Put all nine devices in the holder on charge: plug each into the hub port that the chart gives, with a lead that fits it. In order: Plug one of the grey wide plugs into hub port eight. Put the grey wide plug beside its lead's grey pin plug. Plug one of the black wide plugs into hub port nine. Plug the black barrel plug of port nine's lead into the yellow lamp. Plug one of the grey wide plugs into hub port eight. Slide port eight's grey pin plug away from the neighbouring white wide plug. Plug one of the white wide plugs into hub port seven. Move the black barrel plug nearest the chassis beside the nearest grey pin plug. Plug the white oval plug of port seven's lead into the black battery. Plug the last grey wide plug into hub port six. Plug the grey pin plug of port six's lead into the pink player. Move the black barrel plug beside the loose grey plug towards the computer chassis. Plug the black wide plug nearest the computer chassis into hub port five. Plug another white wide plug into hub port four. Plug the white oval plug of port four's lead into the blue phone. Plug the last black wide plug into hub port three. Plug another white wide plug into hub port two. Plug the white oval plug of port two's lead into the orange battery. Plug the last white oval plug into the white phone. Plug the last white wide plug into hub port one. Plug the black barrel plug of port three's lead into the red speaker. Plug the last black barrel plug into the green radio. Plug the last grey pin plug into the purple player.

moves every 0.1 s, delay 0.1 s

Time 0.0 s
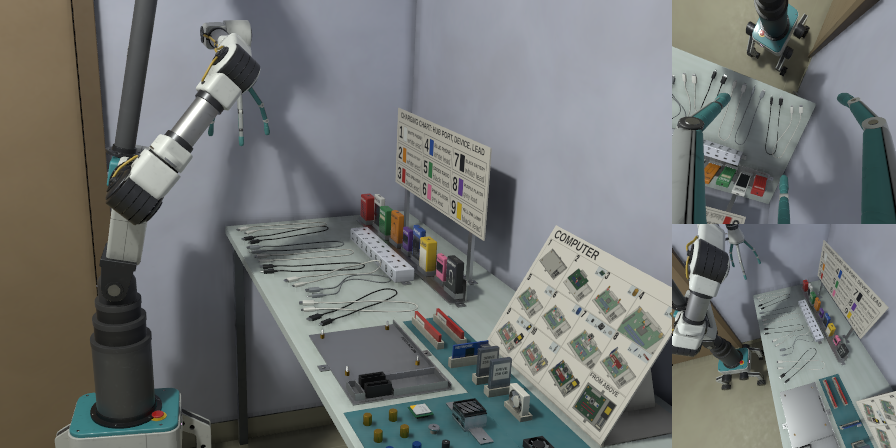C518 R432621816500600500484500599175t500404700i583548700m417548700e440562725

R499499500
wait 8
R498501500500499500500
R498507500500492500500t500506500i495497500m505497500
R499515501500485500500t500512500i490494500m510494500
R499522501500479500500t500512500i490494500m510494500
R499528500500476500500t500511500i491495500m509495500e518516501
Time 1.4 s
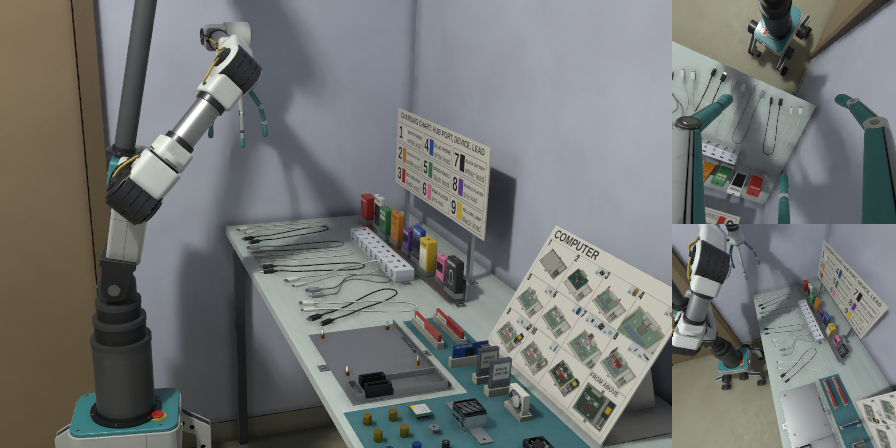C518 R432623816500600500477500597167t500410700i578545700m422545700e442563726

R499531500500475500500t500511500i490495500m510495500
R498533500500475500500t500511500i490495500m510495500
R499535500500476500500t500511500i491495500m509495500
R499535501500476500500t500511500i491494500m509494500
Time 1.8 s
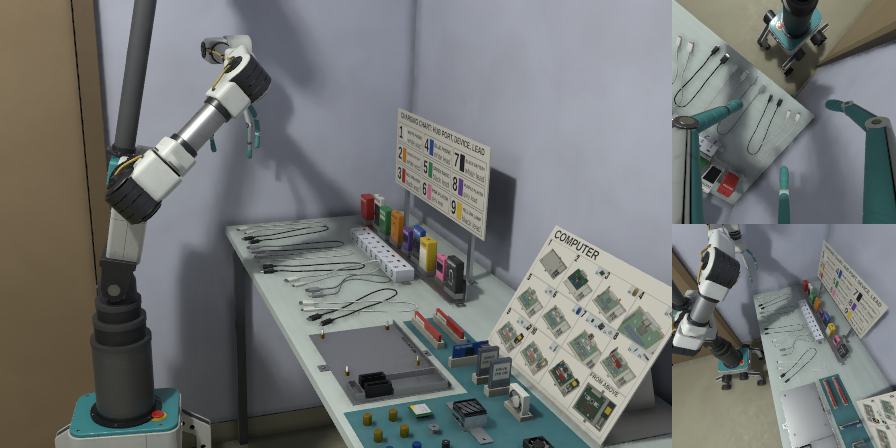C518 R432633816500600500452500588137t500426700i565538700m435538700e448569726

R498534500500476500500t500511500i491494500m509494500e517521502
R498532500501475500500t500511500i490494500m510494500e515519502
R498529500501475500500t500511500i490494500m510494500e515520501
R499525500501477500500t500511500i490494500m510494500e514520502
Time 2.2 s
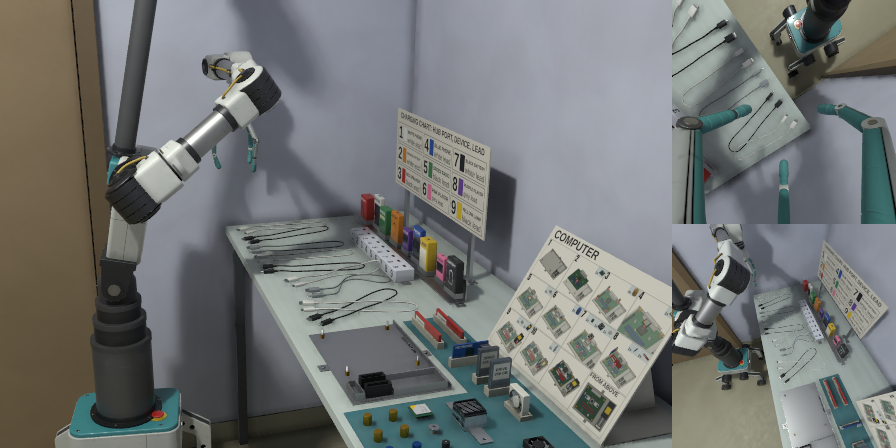C518 R432644816500600500430500571110t500440700i553531700m447531700e453575727

R499517500500483500500t500511500i490494500m510494500
Rt500512497i490494500m510494500
R498503500t500512486i490494490m510494490
Rt500512477i489494480m511494480
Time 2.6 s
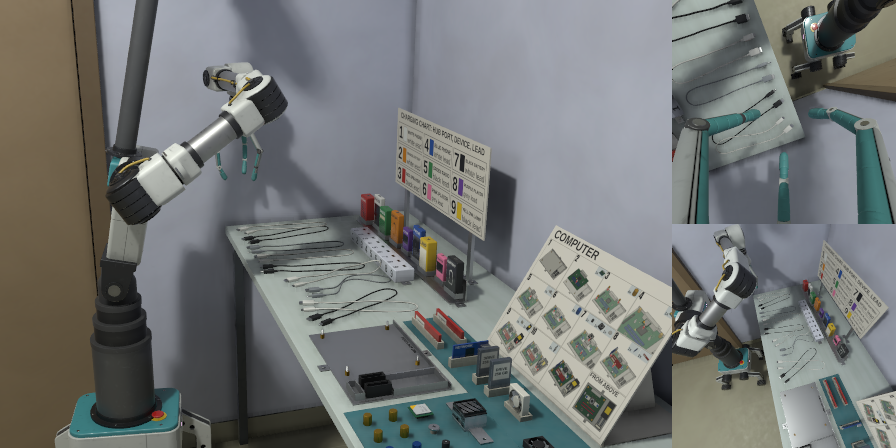C518 R432651816499600500416499555080t500455699i541523700m459523700e457580727

Rt500512473i490494470m510494470
Rt500511482i491495478m509495478
Rt500510491i492495488m508495488
Rt500509498i492495497m508495497
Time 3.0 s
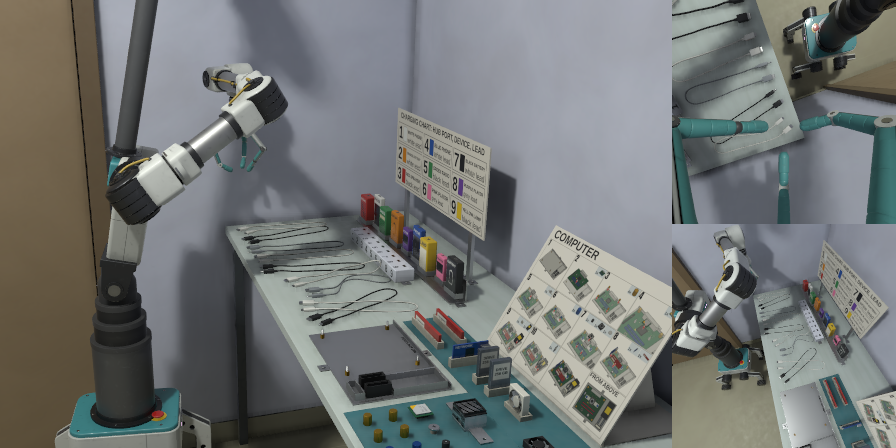C518 R432651816499600500416499554045t500472670i526514671m475514671e457580727

R498498501i495497499m505497499
Rt500504500i495498500m505498500
Rt500502499i497499499m503499499
Rt500504498i495497498m505497498
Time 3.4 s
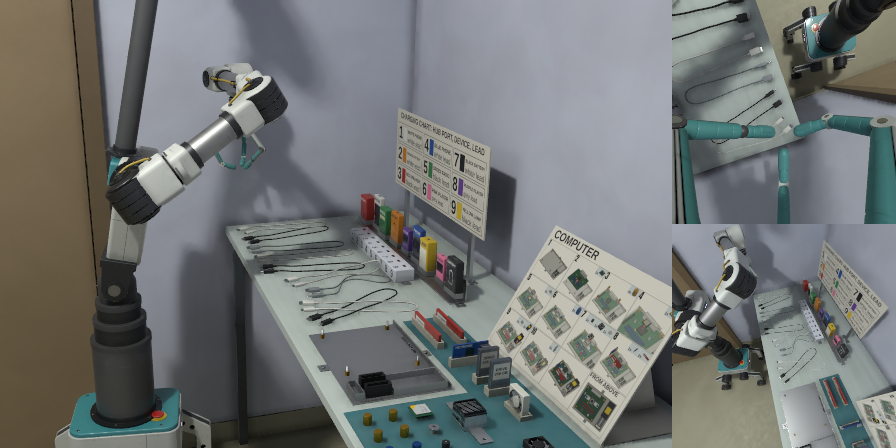C518 R432651816499600500416499554028t500481668i518510668m482510668e457580727

Rt500501500i499499500m501499500
Rt500503499i497498499m503498499
Rt500498501i501501501m499501501
R499497500500500499500t500499501e504506502
R498490500e509514504
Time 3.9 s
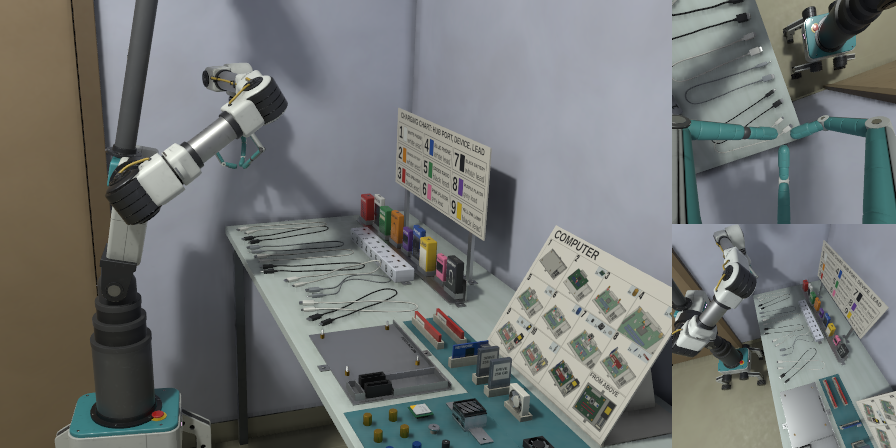C518 R432651816499600500416499554020t500484666i514508666m486508666e457580728

R497481500e511518506
R497472500500500499500e508514507
R497466500e504508507
R498463500e500502506
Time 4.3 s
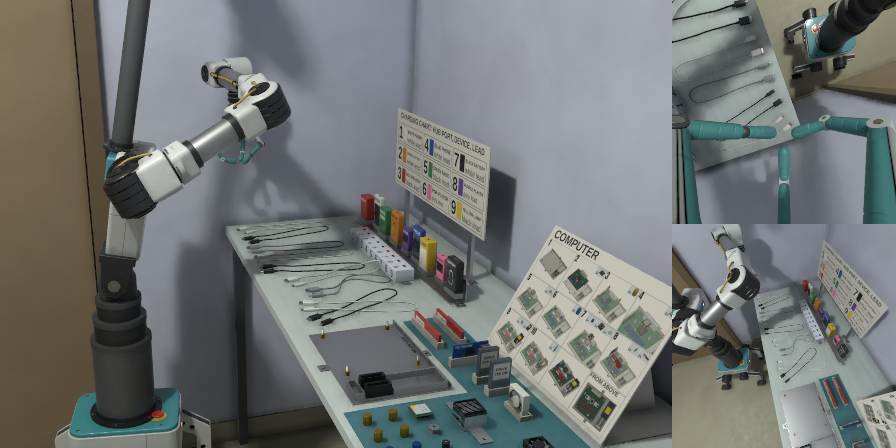C518 R432646816500600500416500554023t500482668i515509667m485509667e459584729

R499465500e498498505
R500468501e497495504
R500470501e497494504
R501474501500500500500e497495503
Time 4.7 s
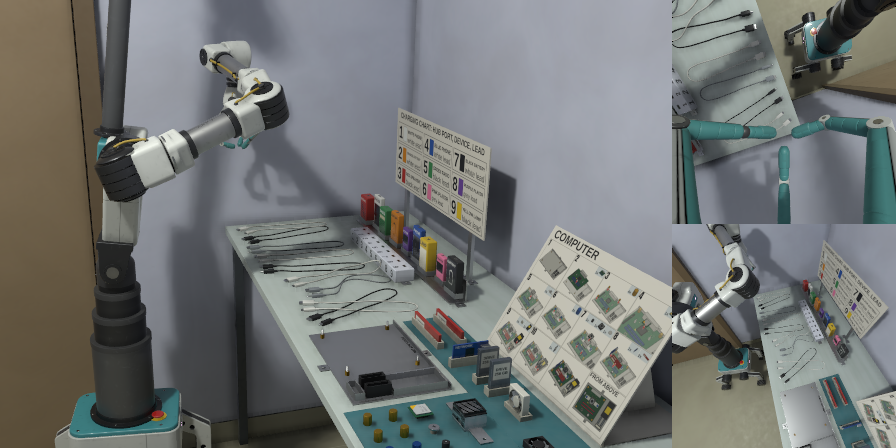C518 R431634816501600500416500554023t500482668i515509667m485509667e458584731

R501481500500500501500e499500503
Re500507503
Re501509503
hold
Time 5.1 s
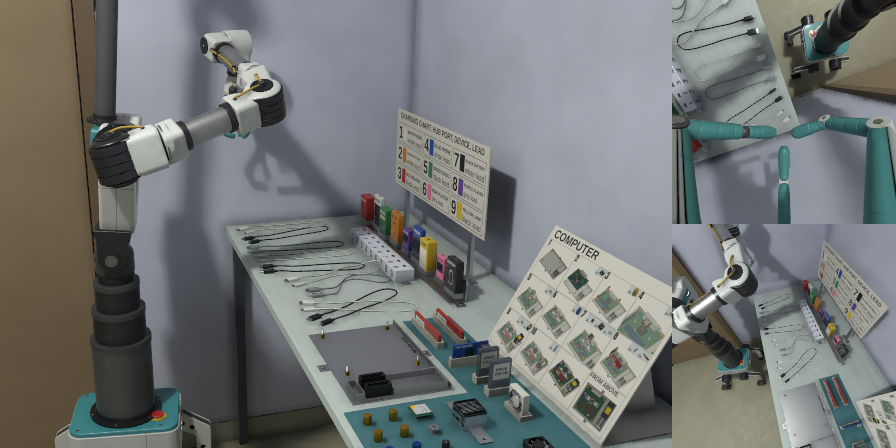C518 R432628816500600500416500554023t500482668i515509667m485509667e458583732

R498499500
hold
hold
hold
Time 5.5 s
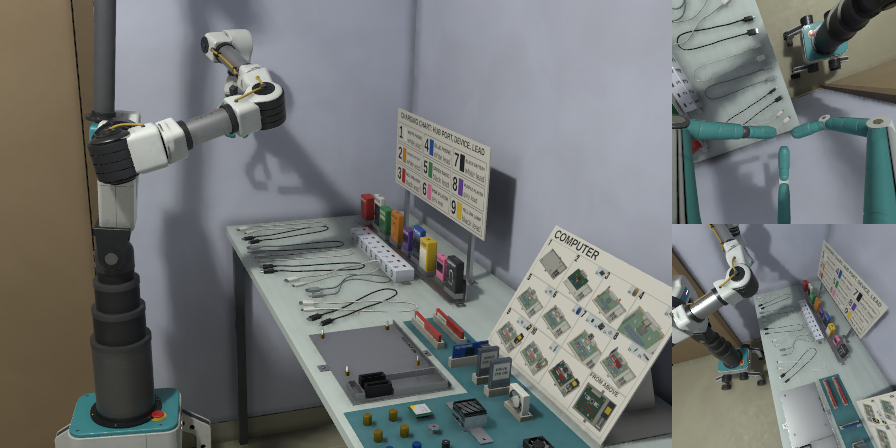C518 R432628816500600500416499554023t500482668i515509667m485509667e458585733

B500500501
B499500503
R499499501 B498499505
B498499508
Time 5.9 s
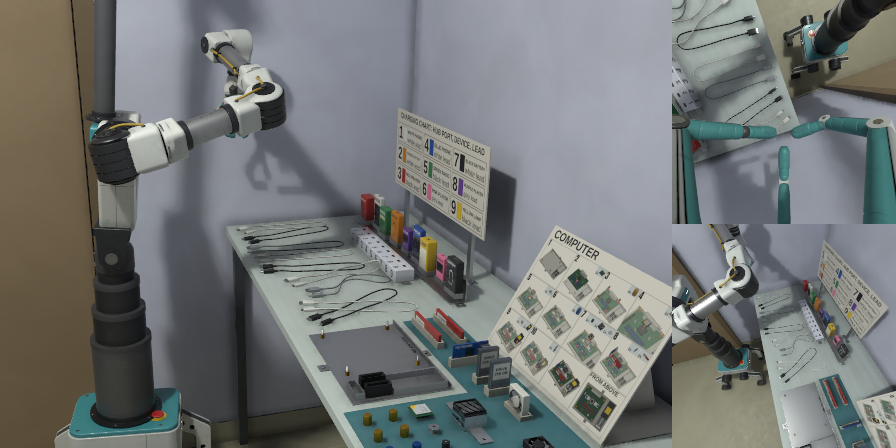C518 R432628816500600500416499554023t500482668i515509667m485509667e458584733

B497499510
B496499512
B496498514
B496498516
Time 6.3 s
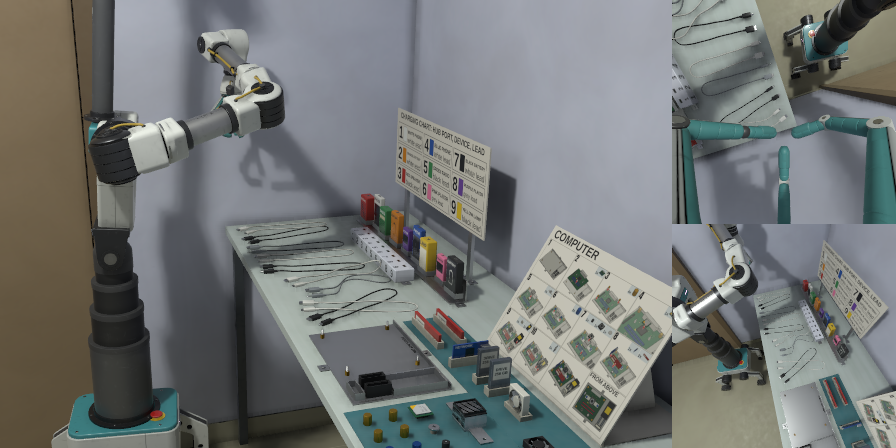C518 R428628818500600500414500551023t500482668i515509667m485509667e456584735

B495498516
B495499517
B495499517
B495498517
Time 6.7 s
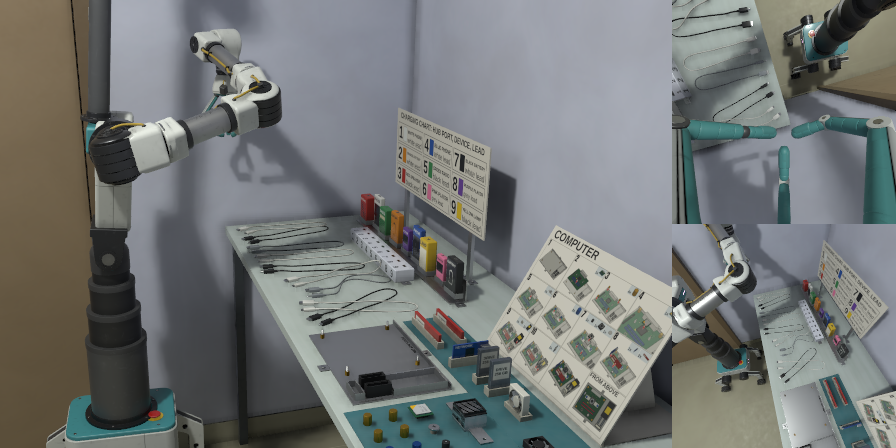C518 R422628820500600500412500547023t500482668i515509667m485509667e455584739

B495498516
B495498515
B496499513
B497499511
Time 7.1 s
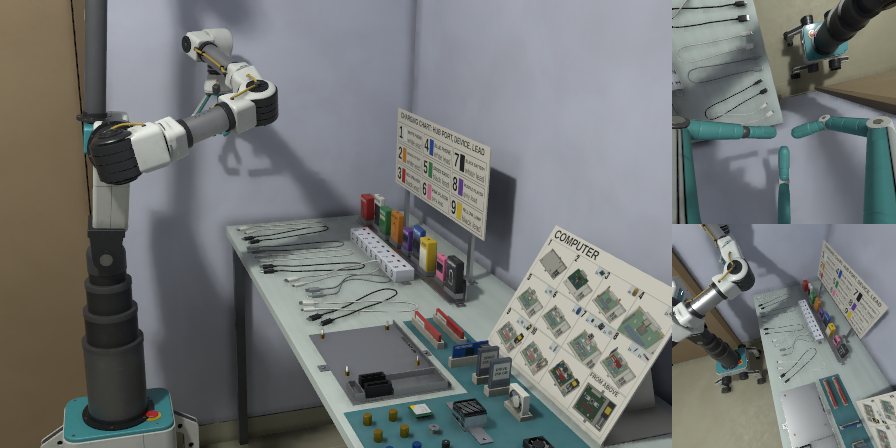C518 R416628822500600500409500543023t500482668i515509667m485509667e452584743

B497499509
B498499507
B499499505
hold
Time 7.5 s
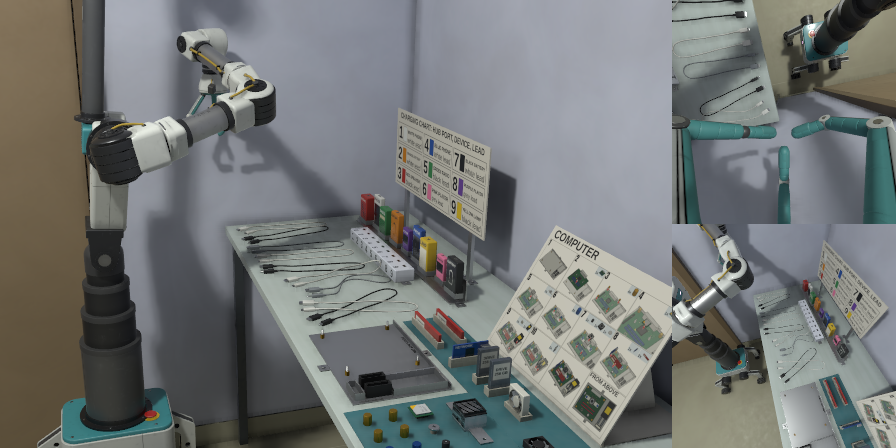C518 R412628823500600500408500540023t500482668i515509667m485509667e451584745

B499500501
B499500502
B499500504
B499500505
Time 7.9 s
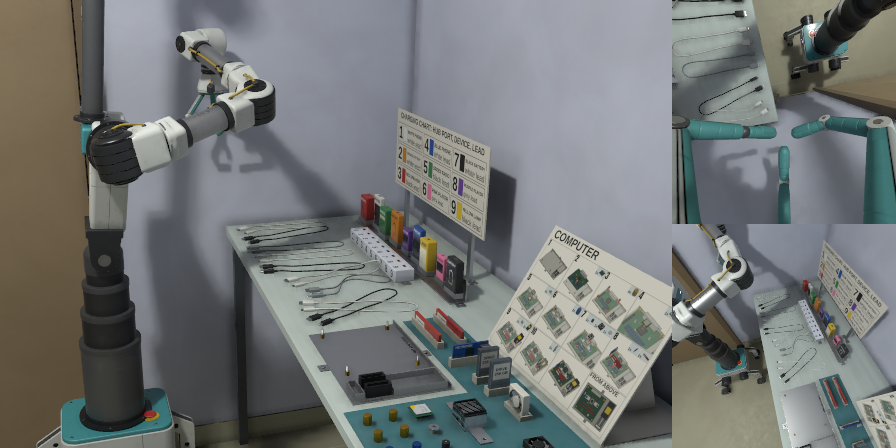C518 R411628823500600500408500539023t500482668i515509667m485509667e450584745

B498499506
B498499507
B497499508
B497499508
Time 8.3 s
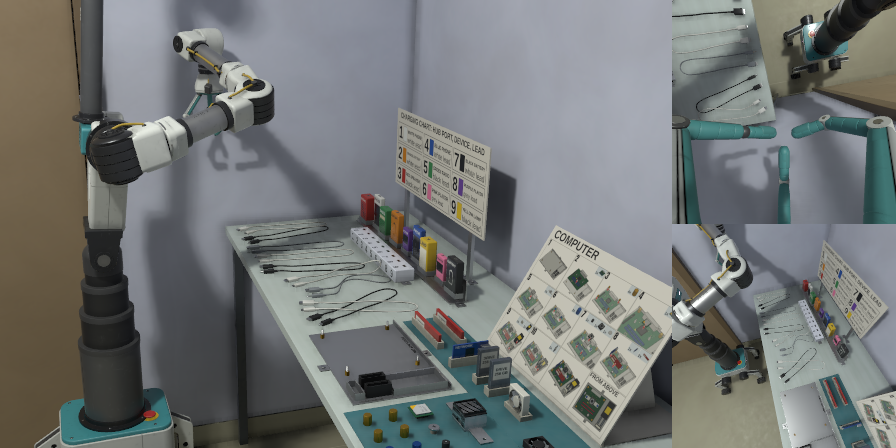C518 R409628824500600500407500538023t500482668i515509667m485509667e450584747

B498499508
B498499508
B498499507
B498500505
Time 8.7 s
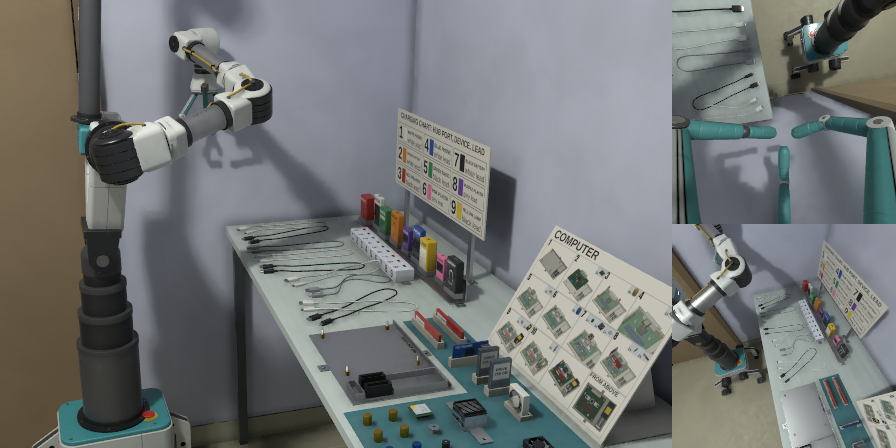C518 R406628824500600500406500535023t500482668i515509667m485509667e448584748

B499500504
hold
hold
hold
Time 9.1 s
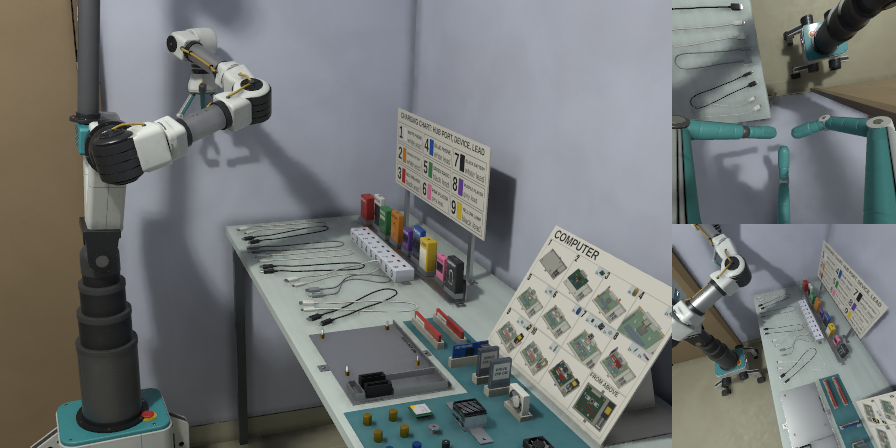C518 R404627825499600500406499534022t500482668i515509667m485508667e448584749

hold
R499499500500500500500m499501501
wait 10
Rm500500499
hold
hold
R502500491e508494489
R507500480e514485476
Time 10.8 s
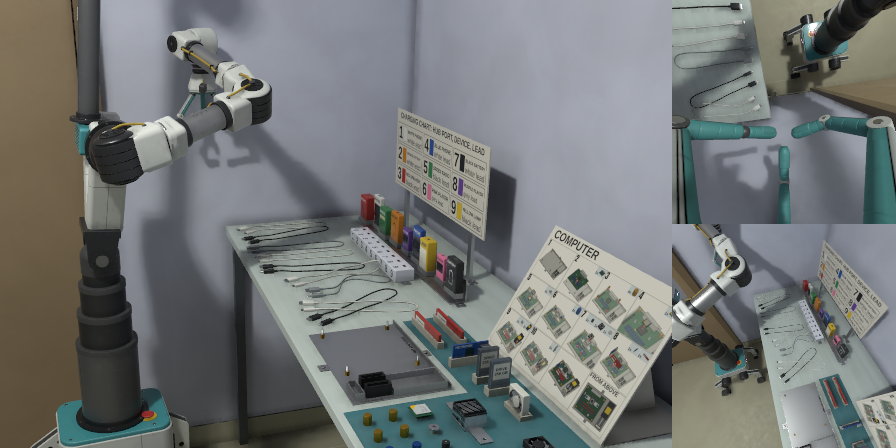C518 R405627825499600501406499534023t500482668i515509667m485509667e448585749

R514501465e522472458
R521503454e526467445
R527506446500497500500e529475439
R531508442500493500500
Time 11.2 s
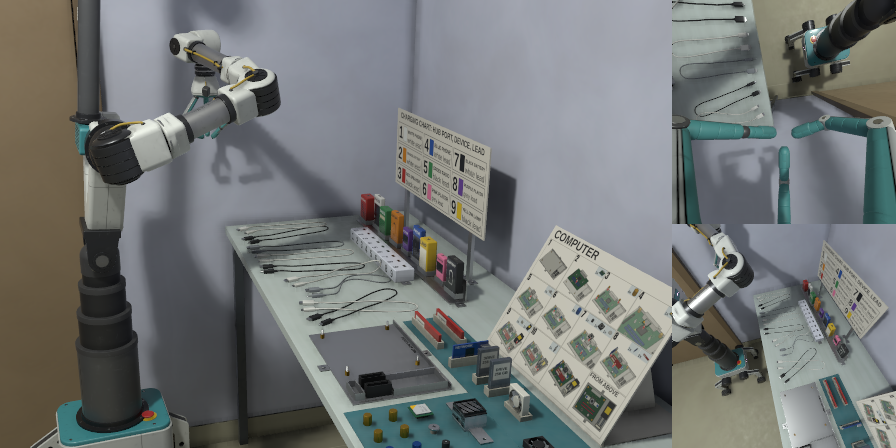C518 R410628814500600501406500534023t500482668i515509667m484509667e454577738

R533510441499490500500
R535512442499488500500
R537514444499487500500e525512437
R537515445499486500500e520506432
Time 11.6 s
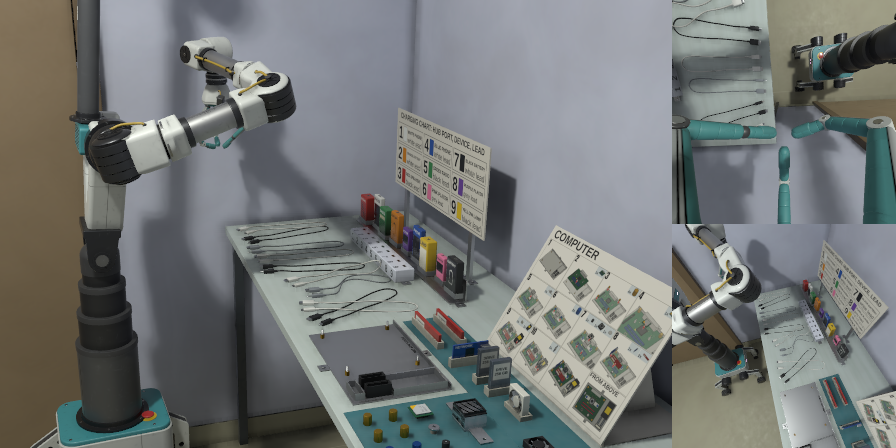C518 R421632795500600501403499524023t500482668i515509667m484509667e464577718

R538515446499485500500e516508434
R538516447499484500500e515517435
R539517448499483500500
R540518449499483499500
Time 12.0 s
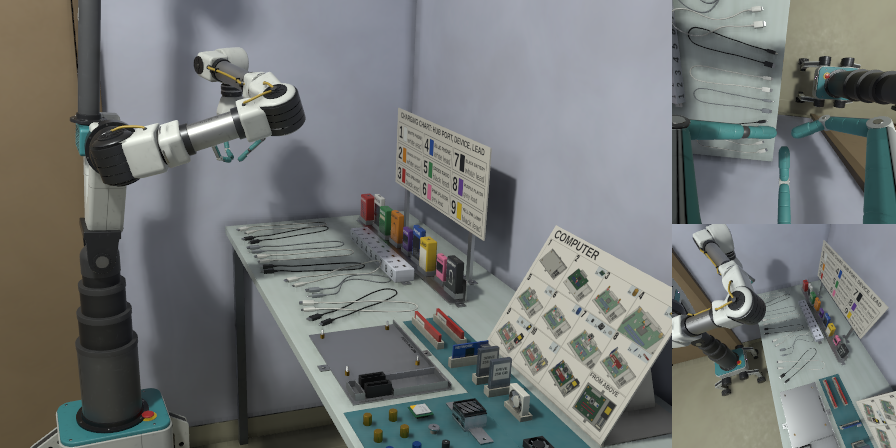C518 R434637777499600501400499507023t500482668i515509667m484509667e470580696

R540519449499483499500
R540520450499482499500
R540521450499482499500
R540522450499482499500e493528438
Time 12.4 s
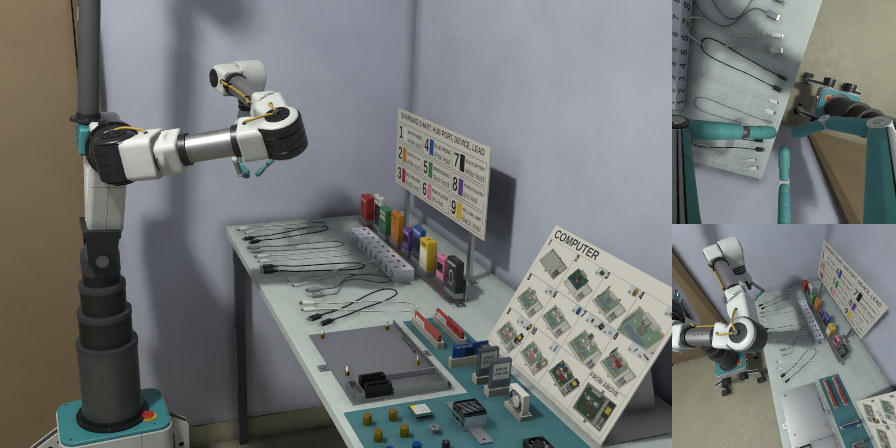C518 R447644760499600501401500487023t500482668i515509667m484509667e472590676

R541523451500483499500e488525439
R541524452500483499500
R541525453500483499500
R540527453499484499500
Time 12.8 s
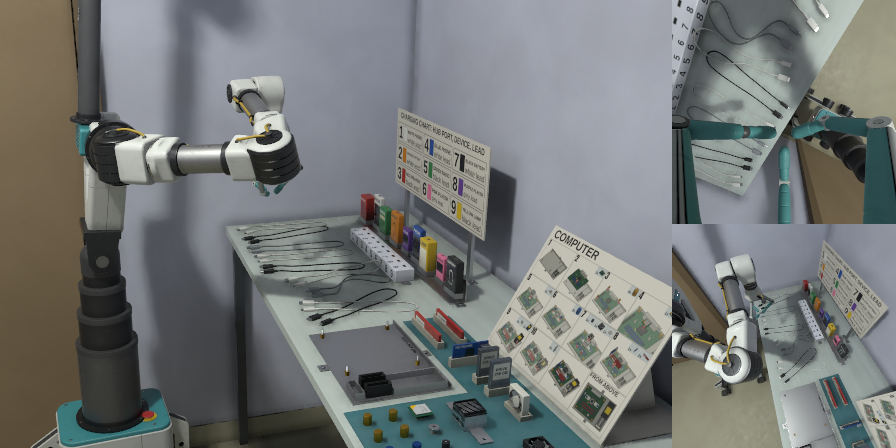C518 R461652744500600501405500468023t500482668i515509667m484509667e469598657

R540529454499485499500
R540531455499486499500
R539534456499486499500
R537537458499487499500
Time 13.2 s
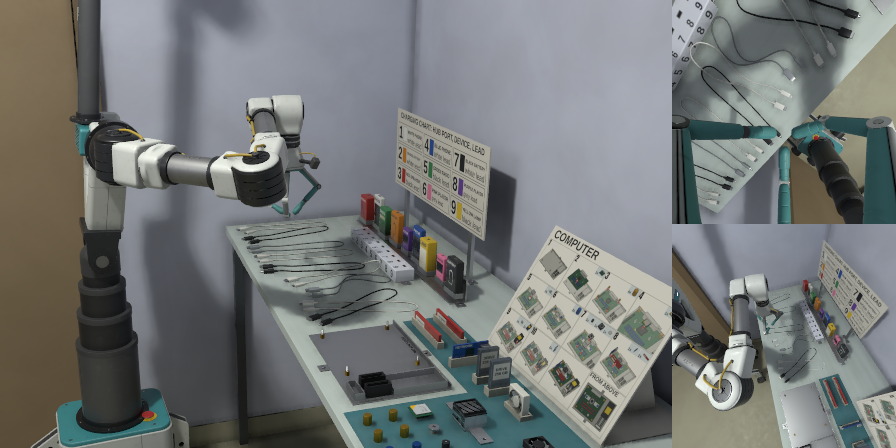C518 R474661728500600501412500452023t500482668i515509667m484509667e463606641

R532539464500490499500e480514470
R527538470500493499500
R518534480
R510527489
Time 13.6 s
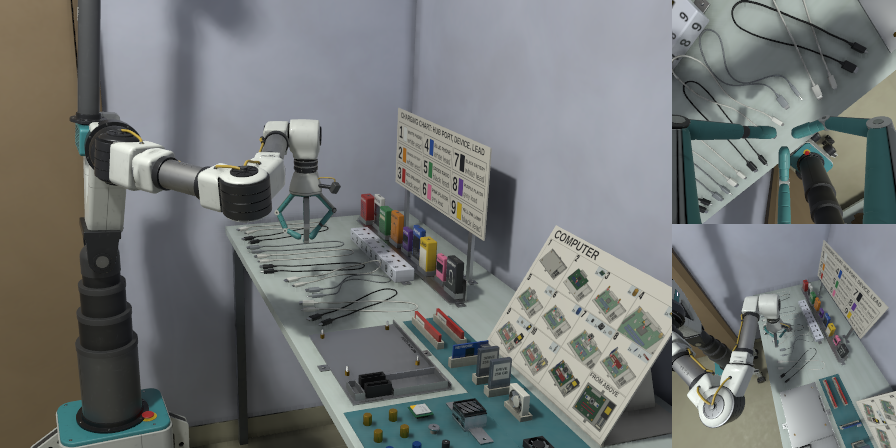C518 R485674717499600500418500443023t500482668i515509667m484509667e456612631

R504517495
R501508499
hold
hold
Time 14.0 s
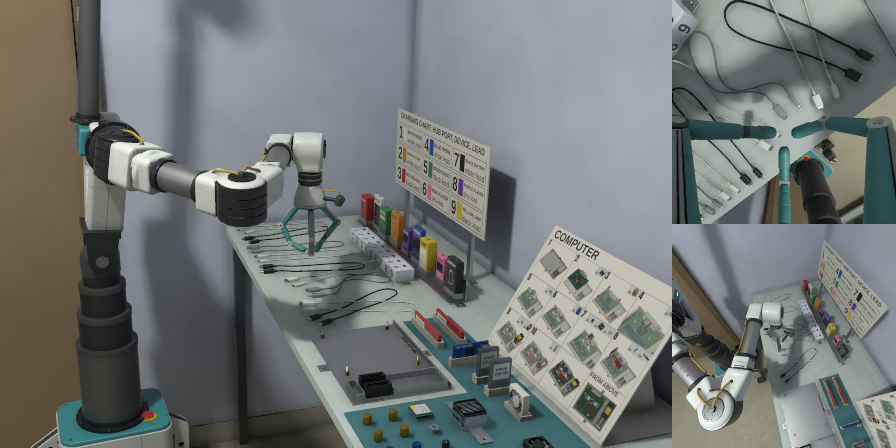C518 R487680714500600500419500442023t500482668i515509667m484509667e455614629

hold
hold
hold
R498498501
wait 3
R499498499 B499500503
R500498496500501500500 B498500506
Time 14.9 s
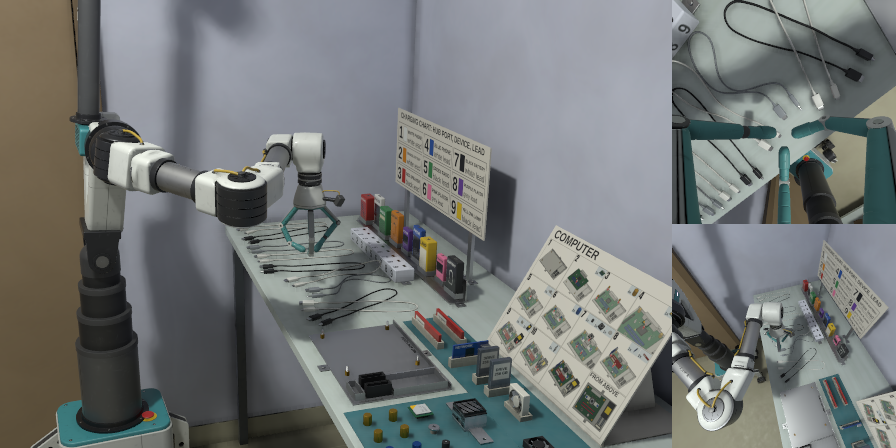C518 R487680715500600500419500442023t500482668i515509667m484509667e455614629

R500498492500502500500 B497499509
R501499489500503500500 B497499511
R502499487500504500500 B496499514
R503499485500504500500 B495499516
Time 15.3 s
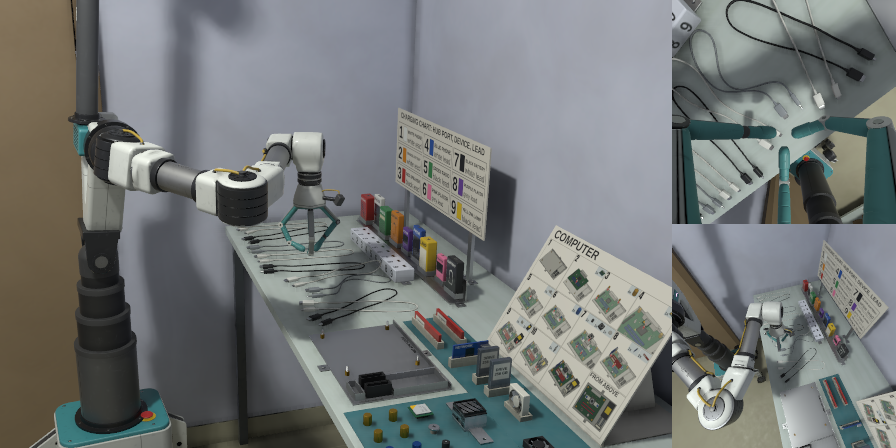C518 R487680715500600500419500441023t500482668i515509667m484509667e455614629

R502499483500505500500 B494499518
R503499480500505500500 B493499520
R503499479500505500500 B493498521
R503498478499506499500 B493498522
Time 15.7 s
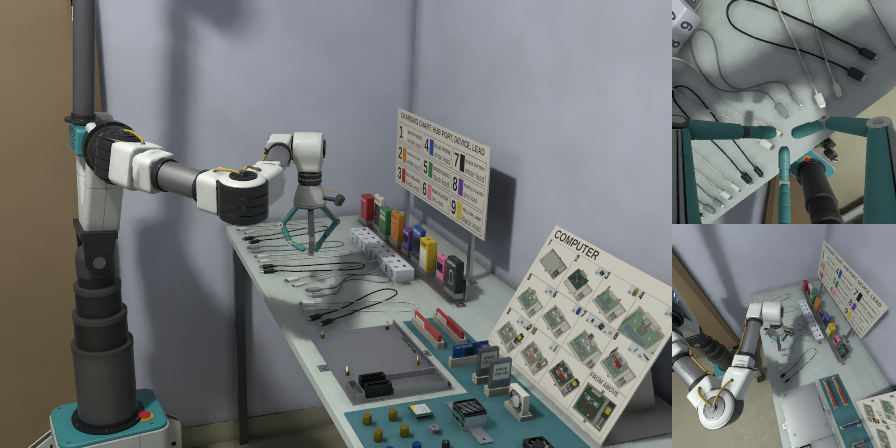C518 R487680716500600501419500441023t500482668i515509667m484509667e455614630

R504499477499506500500 B493498523
R504499476500506500500 B493498523
R504499476500506500500 B493498523
R504499476500506500500 B493499523
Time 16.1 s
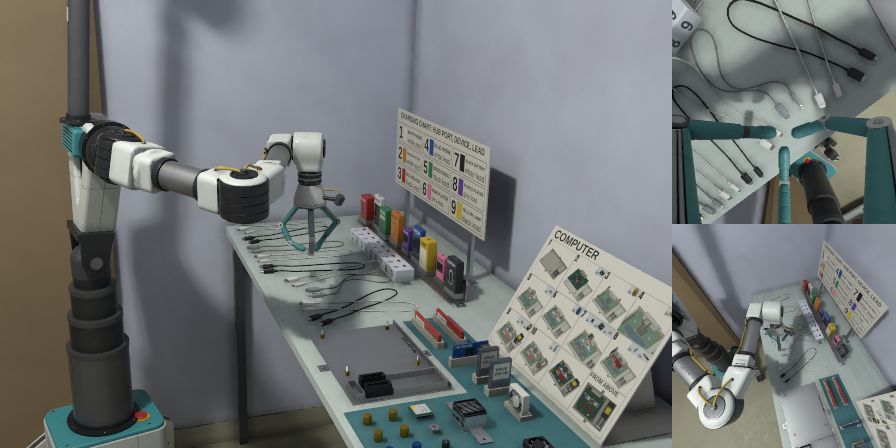C518 R487680716500600500419500441023t500482668i515509667m484509667e455613630

R503498478500506499500 B493499522
R503498480500506499500 B493499520
R503498481500505499500 B494499518
R503498482500504500500 B495499516
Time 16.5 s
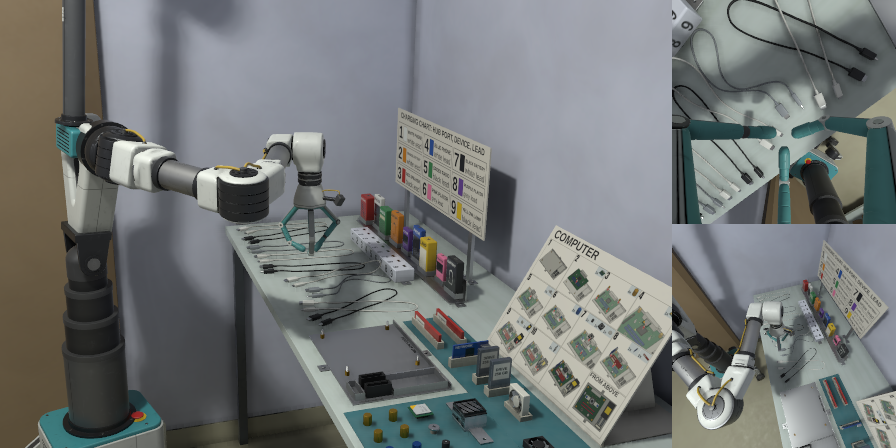C518 R487680716500600500419500441023t500482668i515509667m484509667e455612629

R502499485499504500500 B496499514
R501499487 B496499512
R501499490500503500500 B497499509
R500498492500502500500 B498499506
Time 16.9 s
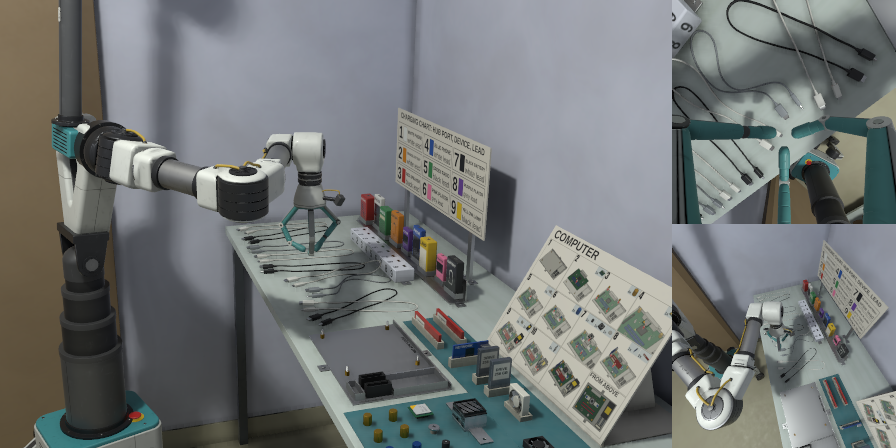C518 R487680715500600500419500441023t500482668i515509667m484509667e455611629

hold
hold
R499499500
hold
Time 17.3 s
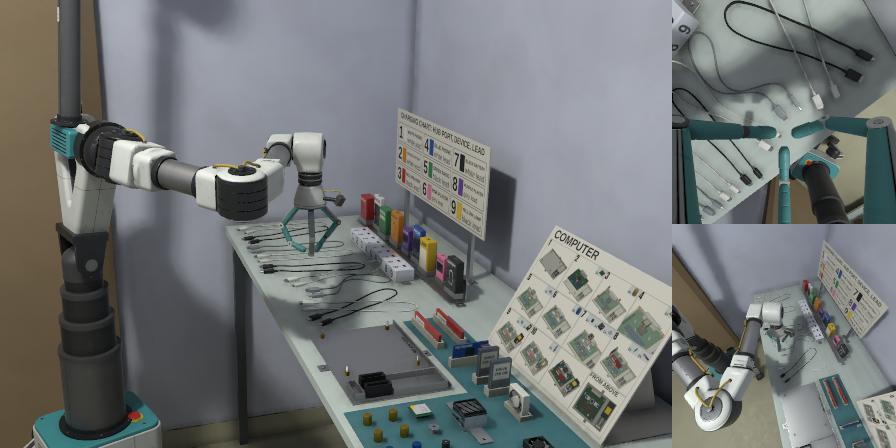C518 R487680714500600500419500442023t500482668i515509667m484509667e455611629

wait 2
Re499496498
R498498500
Re499489498
Re499487498
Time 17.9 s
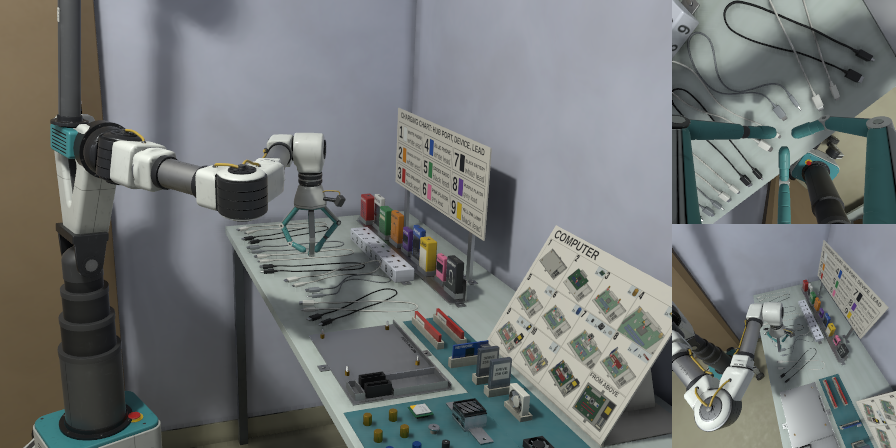C518 R487680714500600500419500442023t500482668i515509667m484509667e455610629

hold
Re499488498
Re499487498
hold
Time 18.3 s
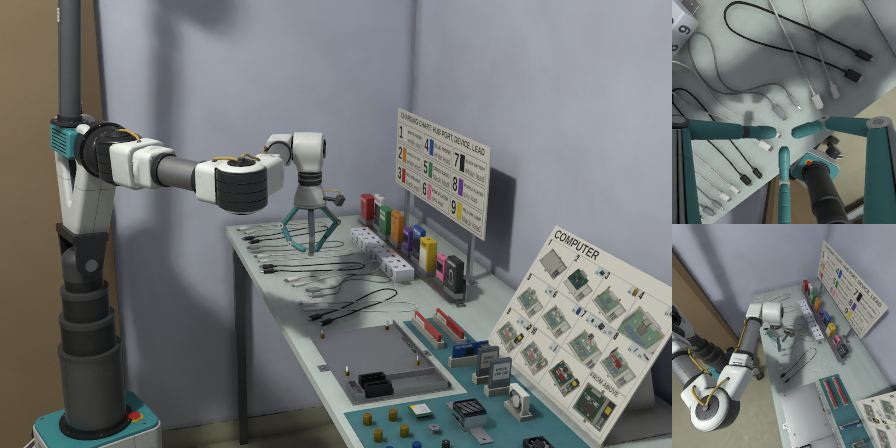C518 R487680714500600500419500442023t500482668i515509667m484509667e455607628

hold
hold
hold
hold
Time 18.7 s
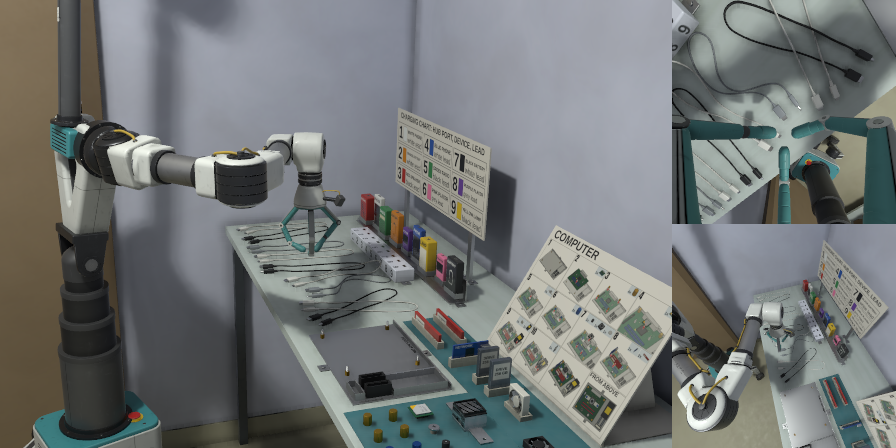C518 R487680714500600500419500442023t500482668i515509667m484509667e455604628

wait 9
R499509501
R499520501
R498534501
R498541502
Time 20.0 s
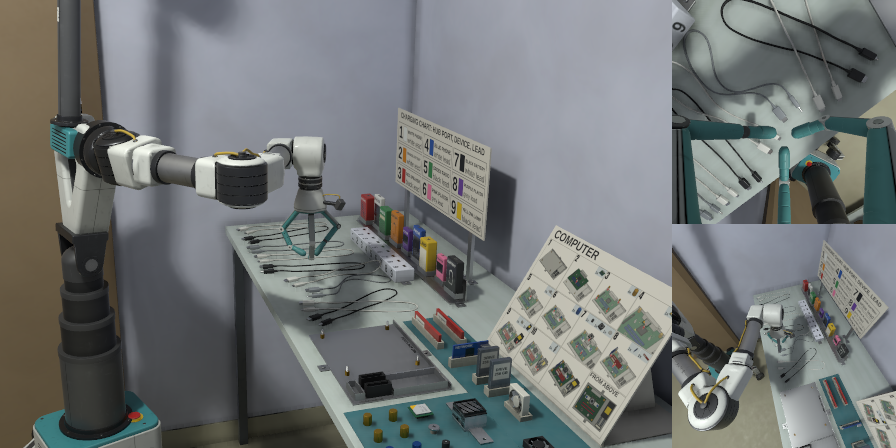C518 R487684714500600500419500442023t500482668i515509667m484509667e455604629

R498539501
R498531501
R498518500
R498509500
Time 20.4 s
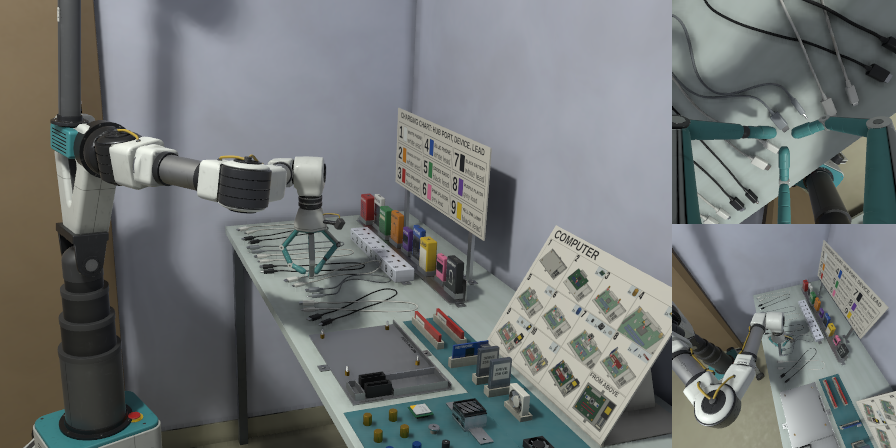C518 R487696715500600500419500442023t500482668i515509667m484509667e456607630

R499502500
hold
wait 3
R505501504
R512505507
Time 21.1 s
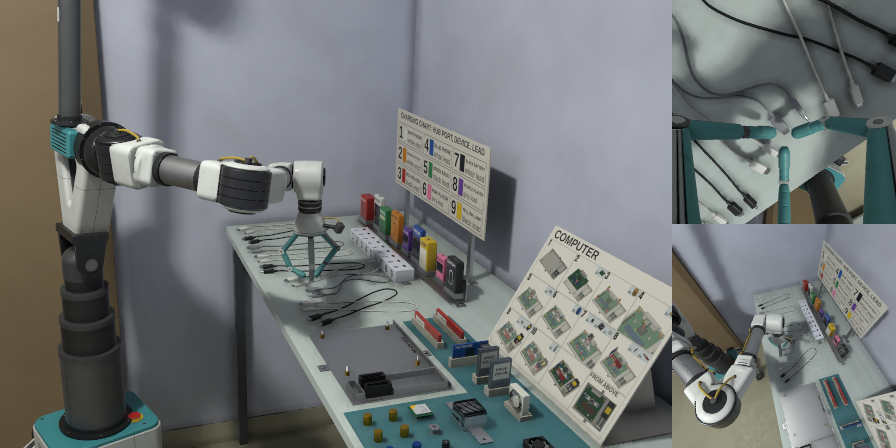C518 R487698715500600500419500442023t500482668i515509667m484509667e456608630

R519511511
R520515512
R515517509
R509517505e506500509
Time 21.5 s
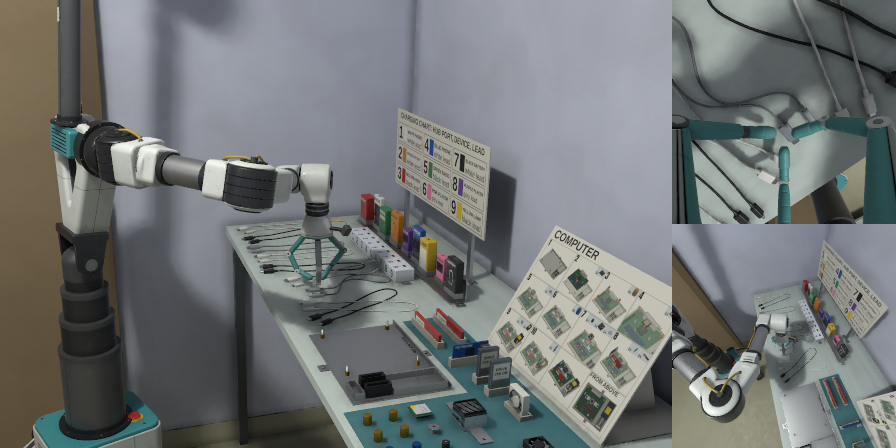C518 R492701718500600500419500442023t500482668i515509667m484509667e459608634

R503513502e503500505
R501509501
R500505501
R499503500
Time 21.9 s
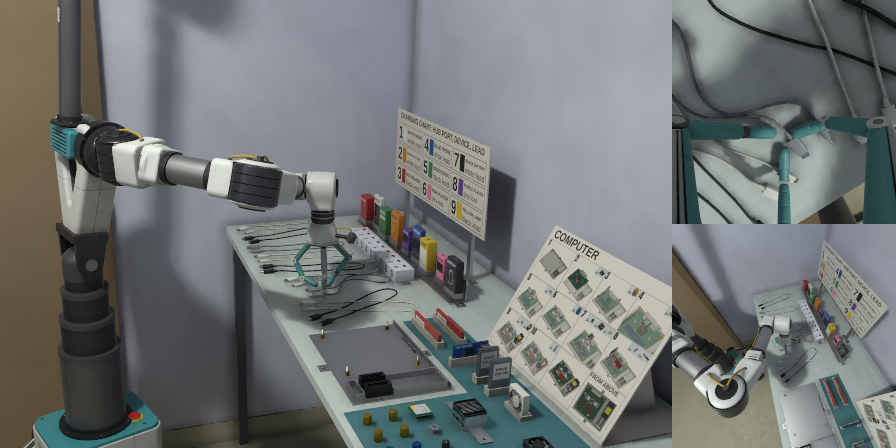C518 R495706719500600500419500442023t500482668i515509667m484509667e461608637

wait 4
R498500500
hold
Rt500499500
hold
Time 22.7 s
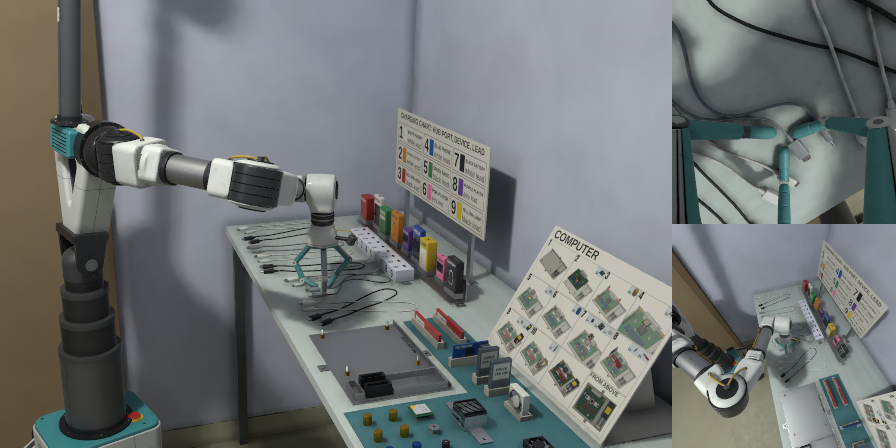C518 R495707719500600500419500442023t500482667i515509667m484509667e461609637

hold
R499499500
Rt500504500i496498500m504498500
hold
Rt500505500m504498500
Rt500504500i496498500m504497500
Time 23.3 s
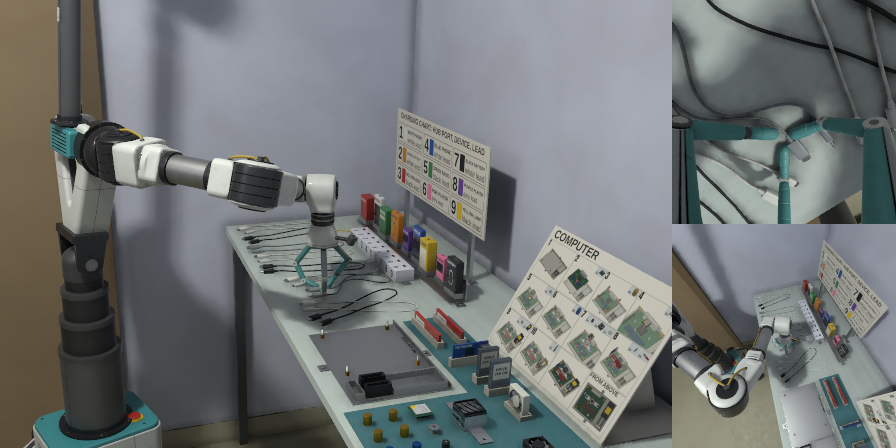C518 R495707719500600500419500442016t500486667i512507667m488508667e461609637

Rt500504500i500500501m500500501
Rt500504500m499500500
Rt500504501i501501500m499501500
Rt500504501
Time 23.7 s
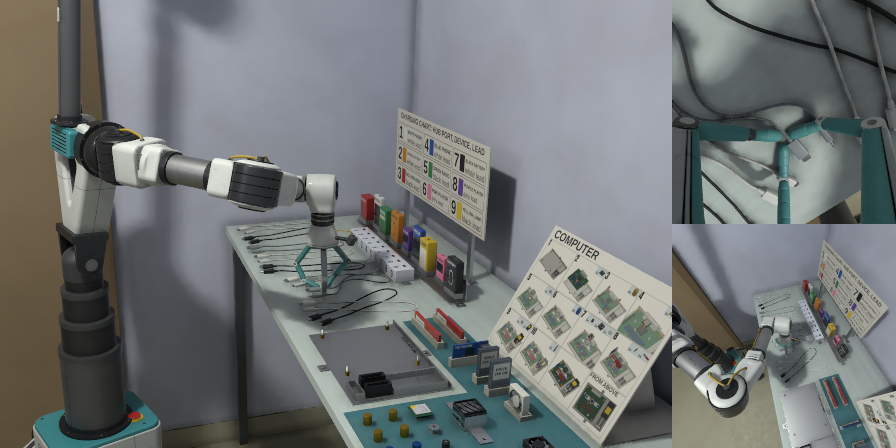C518 R495707719500600500419500442012t500491667i512507668m488507668e461609637

Rt500504501
Rt500502500i499500500
Rt500502498i496498498m504498498
Rt500504497i492496496m507496496
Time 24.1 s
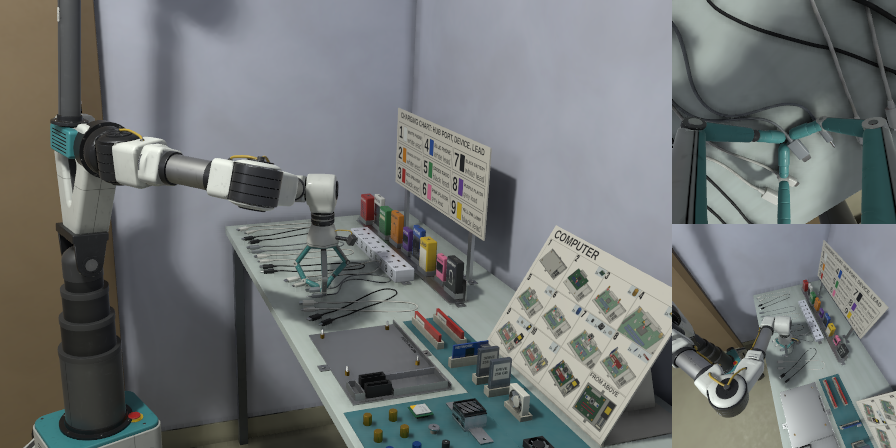C518 R495707719500600500419500442010t500495667i512507668m488507668e461609637

Rm507496497
hold
Rt500502499i495497498
R499500501i496497499m502500500
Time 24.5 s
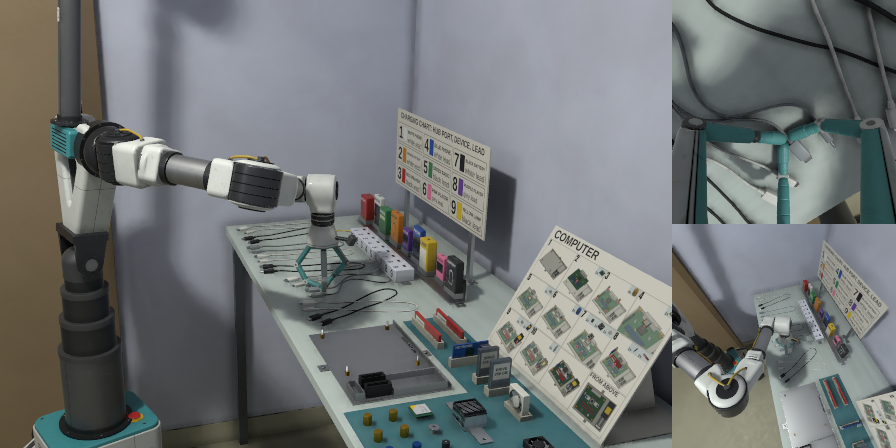C518 R495707719500600500419500442003t500497666i510506667m492503665e461609637

Rt500502500
hold
R498500500
hold
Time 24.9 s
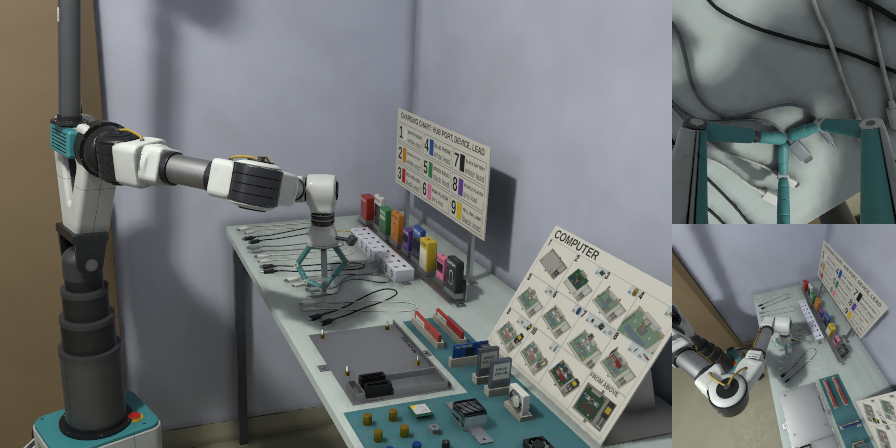C518 R495707719500600500419500442003t500497666i510507667m492504666e461609637

Rt500503499i494496498m503499499
Rt500503498i494496497m504499498
Ri493496497
Rt500504498
hold
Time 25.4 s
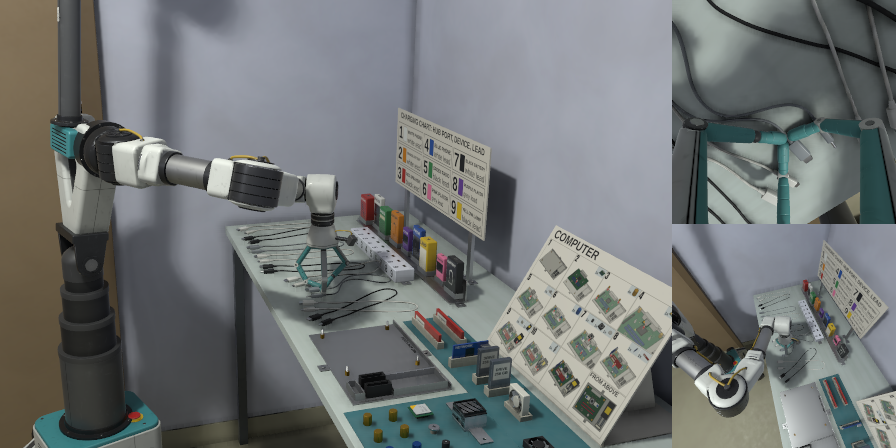C518 R495707719500600500419500442003t500497666i510506667m492503666e461609637

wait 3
R499495500
R498491500t500502499i495496498m503499499
R498486500
R498481500
